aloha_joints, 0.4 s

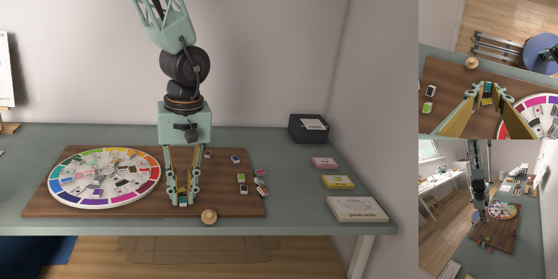R joints 20 32 122 0 26 -67, 623 -220 41, 0 0 -100, -73 69 0, 26. Torso joints 51. Base. Camera 68 -699 566, 72 53 -45, 61 -79 5
[0.357, 0.567, 2.123, 0.003, 0.452, -1.174, 0.15, 0.051, 0.000, 0.000, 0.000]

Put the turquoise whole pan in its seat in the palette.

[0.357, 0.567, 2.123, 0.003, 0.452, -1.183, 0.07, 0.051, 0.000, 0.000, 0.000]
